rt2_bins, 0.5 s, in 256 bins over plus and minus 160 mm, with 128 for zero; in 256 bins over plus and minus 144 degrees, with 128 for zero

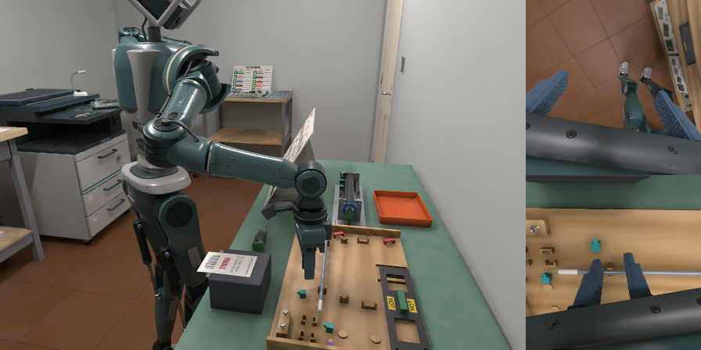R 42 -662 63, 1 -1 -100, 59 80 -1, 27. L 367 328 270, 0 0 -100, 0 -100 0, 110. Base. Camera -447 -1125 532, 58 73 -35, 78 -62 -1

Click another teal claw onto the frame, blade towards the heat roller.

0 113 119 115 128 128 122 192 128 128 128 128 128 128 0 128 128 128
